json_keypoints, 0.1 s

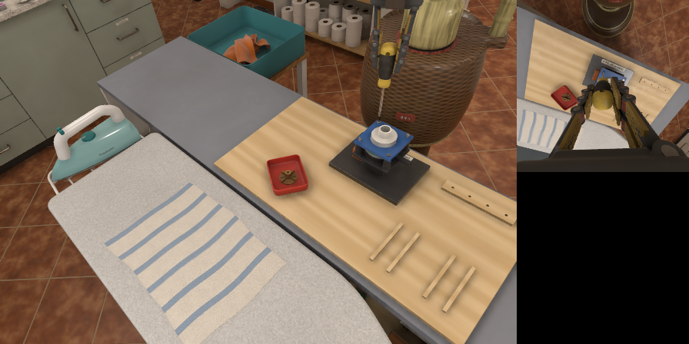R 473 -52 293, 0 1 -100, -7 100 1, 31. Camera 1192 33 747, -56 -35 -75, -41 90 -12
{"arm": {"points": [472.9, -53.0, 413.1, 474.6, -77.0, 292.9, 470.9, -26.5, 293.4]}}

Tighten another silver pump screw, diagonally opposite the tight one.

{"arm": {"points": [475.1, -53.0, 413.2, 486.4, -69.0, 293.0, 462.1, -35.1, 293.4]}}
